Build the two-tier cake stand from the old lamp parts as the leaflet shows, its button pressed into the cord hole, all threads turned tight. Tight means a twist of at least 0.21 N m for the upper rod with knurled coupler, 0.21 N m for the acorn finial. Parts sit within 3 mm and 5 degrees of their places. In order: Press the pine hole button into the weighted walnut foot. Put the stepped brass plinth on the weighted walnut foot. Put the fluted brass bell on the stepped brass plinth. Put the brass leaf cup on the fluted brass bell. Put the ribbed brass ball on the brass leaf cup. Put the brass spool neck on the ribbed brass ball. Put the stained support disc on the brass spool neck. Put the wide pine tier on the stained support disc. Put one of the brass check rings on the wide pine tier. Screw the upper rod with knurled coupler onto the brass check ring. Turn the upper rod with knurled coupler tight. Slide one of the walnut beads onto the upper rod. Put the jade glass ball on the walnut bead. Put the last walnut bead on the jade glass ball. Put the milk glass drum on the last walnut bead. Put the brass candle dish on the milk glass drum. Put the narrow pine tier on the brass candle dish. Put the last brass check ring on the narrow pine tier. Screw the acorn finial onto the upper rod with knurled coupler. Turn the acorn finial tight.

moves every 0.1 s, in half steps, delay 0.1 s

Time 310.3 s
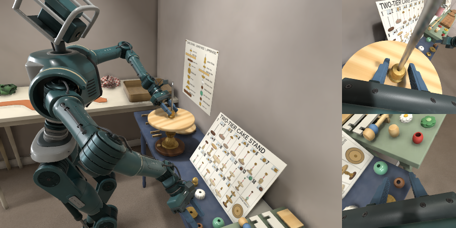C526 R535675383560571463448500415045e466584362 L512627508566553448438500422045e434566591

R511542502
R504530499
R500520500
R498514500500500500473
R498508500
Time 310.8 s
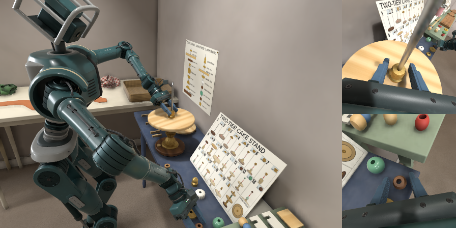C526 R537683384559571462446500416045e469589366 L512627508566553448438500422045e434566591

hold
hold
hold
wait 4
R500498498
hold
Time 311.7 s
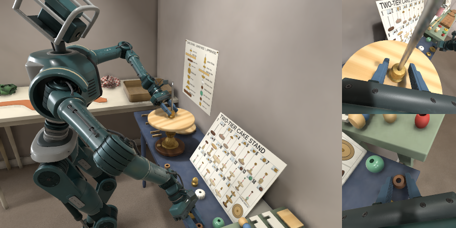C526 R536683383559571462446500416030e469589366 L512627508566553448438500422045e434566591

hold
hold
R499476504500498500500 L481488516
R496450513500496500500 L464476534496498501540
R489434537500490500500 L458470545488488502540
R483434558500484500500e493470487 L467474549481480506540
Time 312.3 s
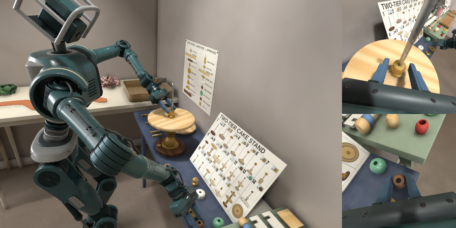C526 R536676385560571463448500415030e467585363 L507624513567552448439498420049e426564596

R480436571500482500500e499474494 L481482547477476507540
R476440576500480500500e499478496 L491490538475476505540
R477440578500480500500e502480498 L498492533473476506538
R477438578500478500500e505482503 L502494532473474506500
R477440578500478500500e507482505 L504496532474474503500
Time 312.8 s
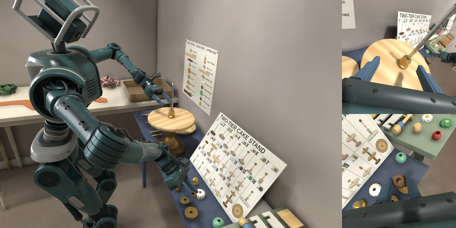C526 R530658406566571475464500407030e467578362 L503620524576545452459475412094e412574603

R479440578500480500500e512482510 L504496532474476503500
R477440578500480500500e515484515 L504498530472476504500
R477438578500478500500e516478519 L504500530472476502500
R477440578500478500500 L502504532472478502500
R477440578500480500500 L502506532472478504500
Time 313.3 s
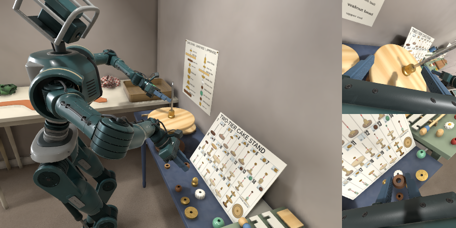C526 R523641427570571488484499401030e471573366 L504619533585536461481452415110e403584605

R477438578500480500500 L504512532472476504500
R477440578500478500500 L504516530472478502500
R477440578500478500500 L504522530470478502500
R477438578500480500500 L504530530470478502500
R477438578500480500500 L504538530472478504500
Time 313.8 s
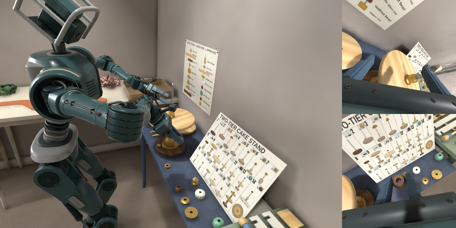C526 R517624448571571502504499400030e478566375 L505624541591528470499429429110e397594604

R477438578502478500500e521460545 L504546530472476504500
R477438578502478500500 L504550530470476504500
R477438578500480502500 L502554530470478502500
R477440578500480502500 L502554530472478502500e486544482
R476440576500478500500 L504554528472478502500
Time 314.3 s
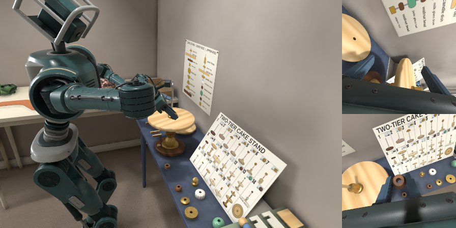C526 R511607470569571516523500403030e484555389 L506637550596524483513413453110e393606599

R475438576500478500500 L504552530469478500500
R475438578502478500500 L502554530469478500500
R475438578502478500500 L502554530471478500500
R476438576500480500500 L504552528471478498500
R478442572500480500500 L503548526473480497500
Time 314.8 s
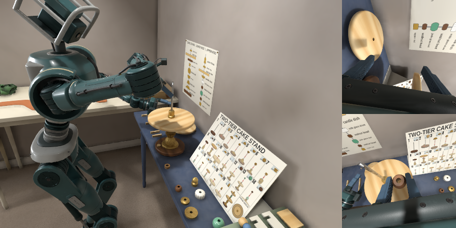C526 R504591491564571530542500409030e486546403 L507652558598521496520404482110e388620591

R480450563502482500500e495470544 L503542524477484498500
R487462546502488500500 L502530518484488499500
R492476530500492500500 L500518510489492498500
R496490513
L500502500
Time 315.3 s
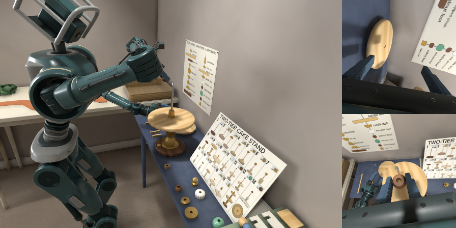C526 R500580504560571537553500415030e485541411 L507660563598519504519402501110e386627584

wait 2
L500500500
hold
R509500506
R530500518
R542504528
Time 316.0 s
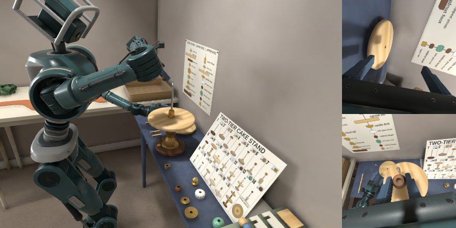C526 R502580505560571537552500415030e485542412 L507660563598519504519402501110e386627584

R540506529502500498500
R531510520
R514518509
R504524501
R500526500
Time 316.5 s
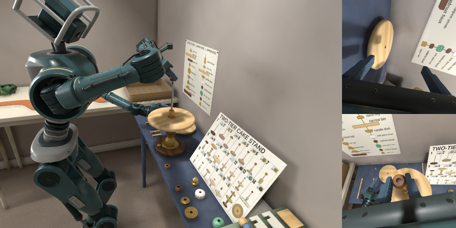C526 R509583510561570537553500415030e487545415 L507660563598519504519402501110e386627584

R500536500
R500550500
R500568500
R500588500
R500598500
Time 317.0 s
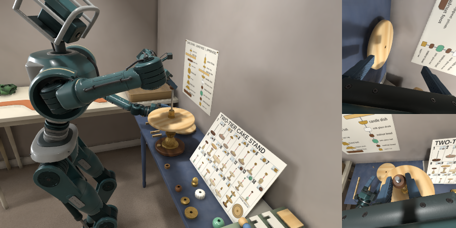C526 R510598510561570537552500415030e489553416 L507660563598519504519402501110e386627584

R500598500
R500584498
R498564500e505528505
R500544500
R500528500
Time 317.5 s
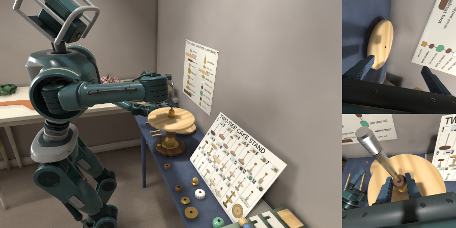C526 R509620510561570537553500415030e491563418 L507660563598519504519402501110e386627584

R500516500
hold
hold
R500502500
R500504500500500502515
hold
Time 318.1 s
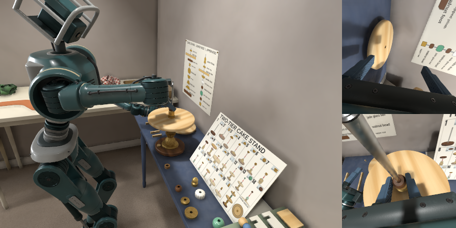C526 R509623510561570537553500415030e492565418 L507660563598519504519402501110e386627584

hold
hold
R497496496
R485486485500502500500
R473476467500504500512
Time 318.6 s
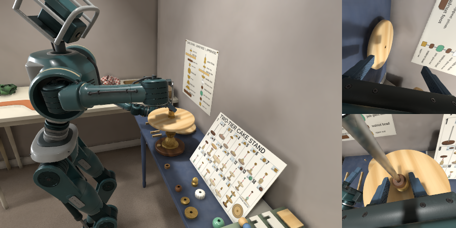C526 R509623510560571537553500415045e492564417 L507660563598519504519402501110e386627584

R480486441498514500500
R500504416498524500500
R516518407498530502500
R525524403498532502500
R530526404498532502500
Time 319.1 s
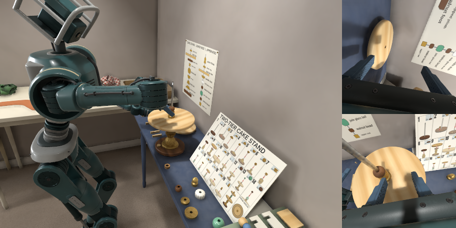C526 R508622490565571525536500407057e490564404 L507660563598519504519402501110e386627584

R528528405498534502500
R528530407498534502500
R530530406498532500500
R530530406498532502500e482508451
R531530408500532502500
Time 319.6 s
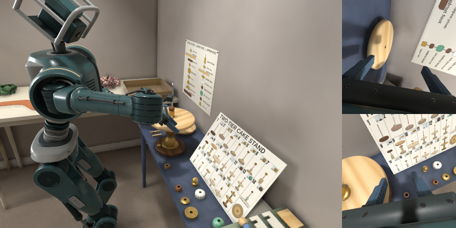C526 R515630464569573504506500400057e486568389 L507660563598519504519402501110e386627584

R535530409500534502500
R537534411498534502500
R538536413498532502500
R538538413500532502500
R540538414500534502500
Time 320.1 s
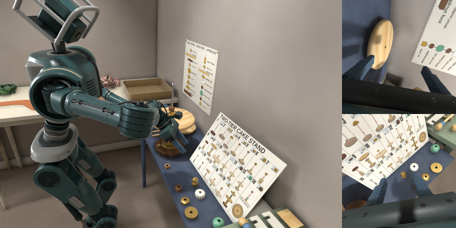C526 R525639439565574483475500403057e480573377 L507660563598519504519402501110e386627585

R540540416500534502500
R543540418500532500500e491510487
R545542420500532502500
R545540422500532502500
R544542422500532502500
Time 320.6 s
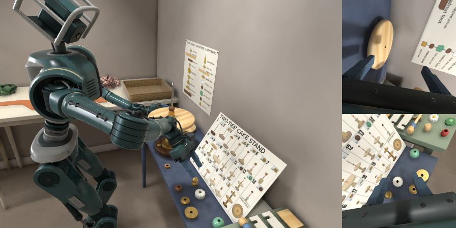C526 R537650416555575464446500416057e478577374 L507660563598519504519402501110e386627585

R544542422502532500500
R544542424502532500500
R541540429500530502500
R536534436500526502500
R527524452502518500500e507510513
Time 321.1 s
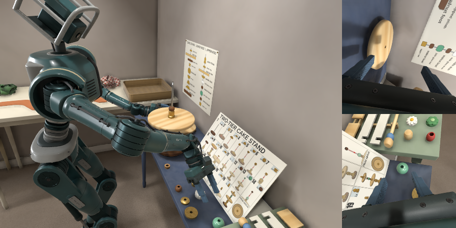C526 R548662395541576450424499436057e479583377 L507660563598519504519402501110e386627585

R516514470502512500500
R508506488
hold
hold
hold
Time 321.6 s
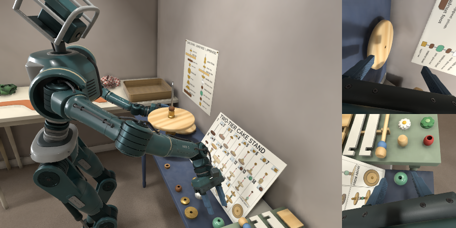C526 R551665390537577448419500442057e480584378 L507660563598519504519402501110e386627585

R506518491
R513540483
R513556483
R511558485
R507550493500500498500
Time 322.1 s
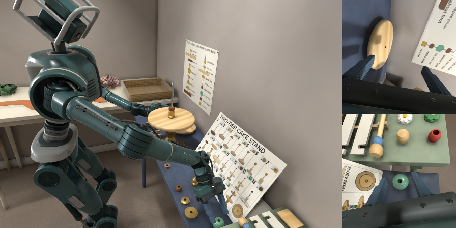C526 R554676386537577448419500441057e481590382 L507660563598519504519402501110e386627585

R502538498
R498524500
R500516500500500500473
R500508500
hold
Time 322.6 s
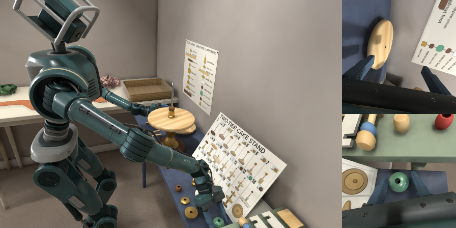C526 R554682386538576448419500442045e481594385 L507660563598519504519402501110e386627585

hold
hold
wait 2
R499474504500498500500
R494448511500494500500
R484434534500488500500e493452467
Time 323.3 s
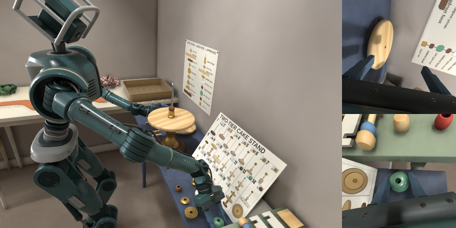C526 R554678387539576448420500440042e480591382 L507660563598519504519402501110e386627585

R473434556500480500500e494452471
R467436570498474500500
R464438575498472500500
R464440576500472500500
R466440576500474502500
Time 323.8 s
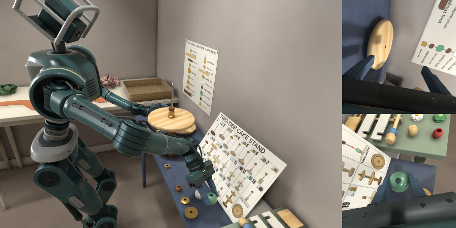C526 R546661404549576457434500425042e478580375 L507660563598519504519402501110e386627584

R464440576500472502500
R464440575500472500500
R464438575500472500500e505470505
R466440574500472500500e507470507
R464440576500472500500e506472509
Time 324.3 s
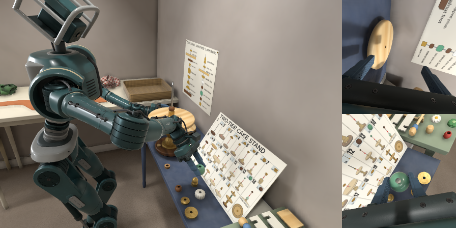C526 R536644424558576472456500410042e479573375 L507660563598519504519402501110e386627584

R464440575500474500500e509474515
R464438576500474500500e512472520
R464440576500472500500e511472522 Le503494505
R464440575500472500500e511470524
R464440575500472500500
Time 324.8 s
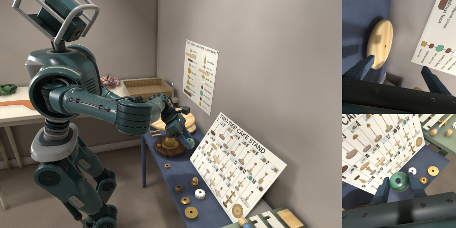C526 R526628445564576487481500402042e482565380 L507660563598519504519402501110e386627585

R464436576500472500500
R464440575500472500500
R464440575500472500500
R464438575502472500500
R464438575502472502500
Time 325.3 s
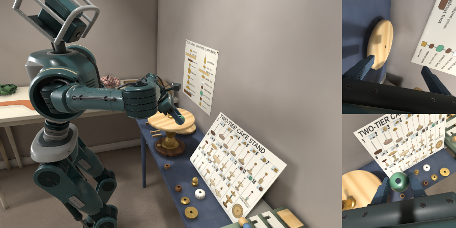C526 R517611466565576504507499400042e485557389 L507660563598519504519402501110e386627585

R462440577500472502500e504458542
R464440575500472500500e503462546
R464438575500472500500e503468544
R464438575502472500500e501468545
R464440575502474500500
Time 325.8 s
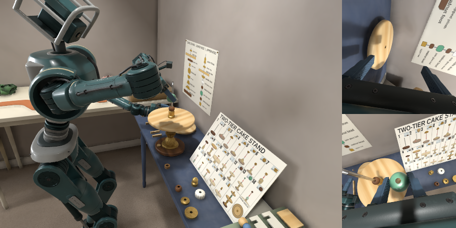C526 R507594486561577521533500406042e486547401 L507660563598519504519402501110e386627585

R465442570502474500500
R467448562500476500500
R476462546500482500500
R487476529502490500500
R495488513
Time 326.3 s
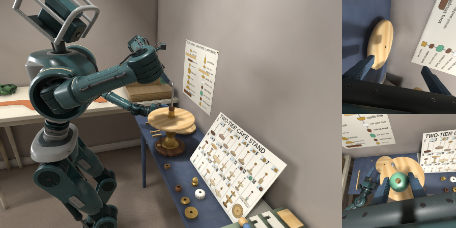C526 R498581502555577533552500414042e485542411 L507660563598519504519402501110e386627585

R498496502
hold
hold
R521500512
R540500525
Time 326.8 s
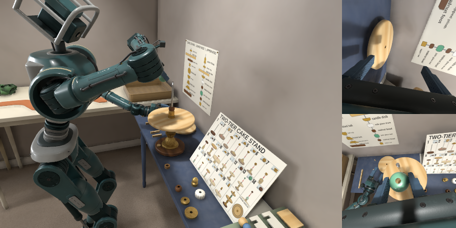C526 R500580504555576534552500415042e485542412 L507660563598519504519402501110e386627585

R549502531
R547504529500498498500
R533510520
R516518509
R505522503
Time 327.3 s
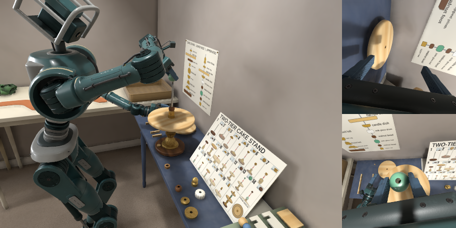C526 R510583510555576534553500415042e487545417 L507660563598519504519402501110e386627585

R500524500
R500530500e502508500
R500542500e504514501
R500562500e509526502
R500580498e511536504
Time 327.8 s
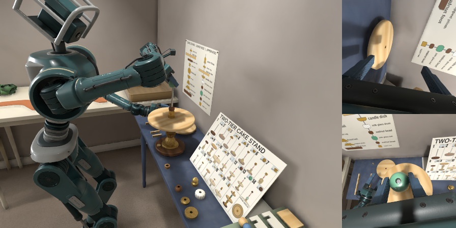C526 R510594511555576534553499415042e488549417 L507660563598519504519402501110e386627585

R500590500e511542504
R500588500
R500572500
R500552500
R500534498
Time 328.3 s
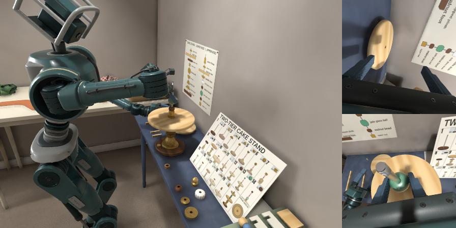C526 R510614511555576534553500415042e491560418 L507660563598519504519402501110e386627585

R500520498
R500510500
R500506500498502502500
hold
hold
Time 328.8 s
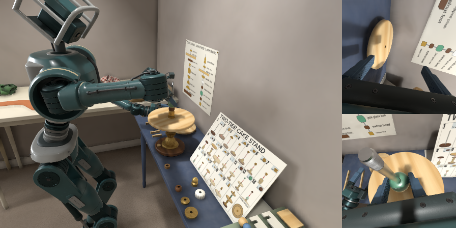C526 R510616511555576534553500415042e491561418 L507660563598519504519402501110e386627585

R500500500500500500500
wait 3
R500504500500500500515
R500506500
hold
R498500498
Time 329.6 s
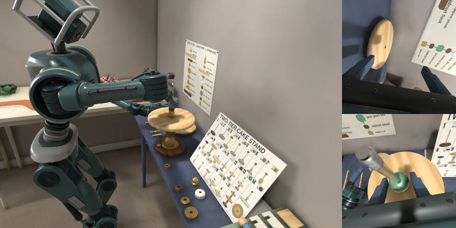C526 R510617511555576534553499415057e491561419 L507660563598519504519402501110e386627585

R483490487
R468480472500500500488
R465488446498502502500
R470504422498504502500
R482522410498506502500
